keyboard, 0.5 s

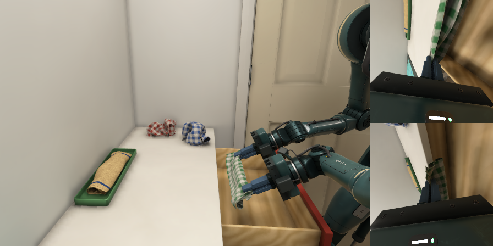R 189 396 800, -88 47 8, 47 88 -4, 3. L 171 392 585, -88 47 7, 47 88 -5, 4. Base. Camera 1208, 0 32 95, 100 0 0

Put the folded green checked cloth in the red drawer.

R> d22 f18 w31 l2 x3 L> d22 f18 w30 l2 x3
